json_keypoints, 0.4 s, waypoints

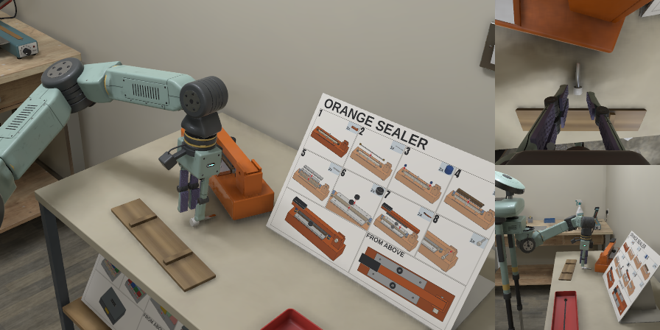R 596 -222 887, -10 2 -99, -18 -98 0, 32. Base. Camera -86 -970 1630, 63 56 -53, 68 -73 3
{"arm": {"points": [608.0, -224.2, 1006.2, 600.3, -196.8, 886.9, 591.0, -247.6, 887.0]}, "base": [0.0, 0.0, 0.000]}

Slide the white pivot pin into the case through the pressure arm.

{"arm": {"points": [608.3, -224.8, 981.8, 600.7, -197.4, 862.4, 591.0, -248.1, 862.6]}}
